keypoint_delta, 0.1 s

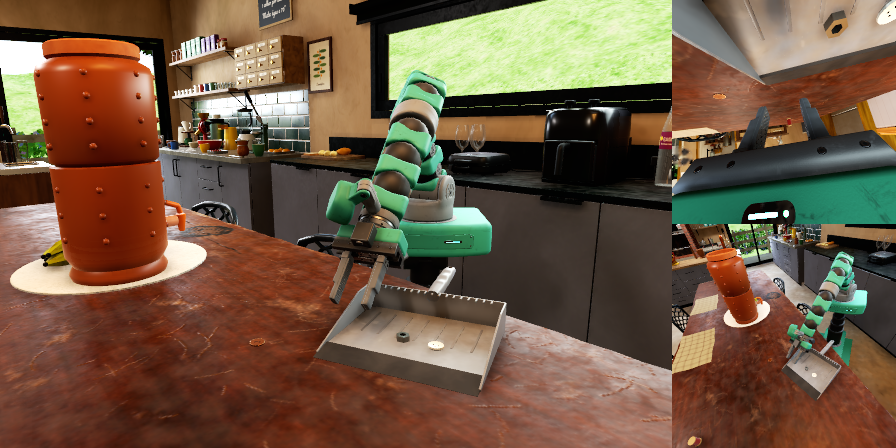R 18 272 693, -35 68 -64, 88 1 -48, 44. Camera 349, -1 22 98, 100 2 0

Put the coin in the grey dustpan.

R450504508491503511487503504
